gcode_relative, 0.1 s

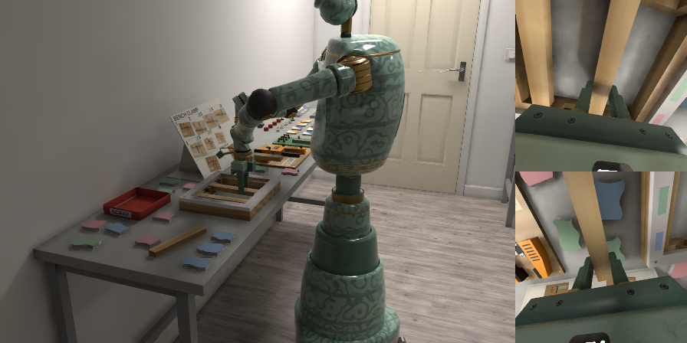R 417 -140 101, 1 -1 -100, 34 94 -1, 29. L 406 114 37, 0 0 -100, -35 -94 0, 29. Base. Camera 304 1821 708, 3 -94 -33, -100 -2 -1

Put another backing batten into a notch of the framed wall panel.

T1 G91 G1 X0.0 Y0.0 Z0.0 A0.0 B0.0 C0.0 S19.2
T2 G91 G1 X0.2 Y0.0 Z-0.8 A0.1 B0.1 C0.0 S39.0
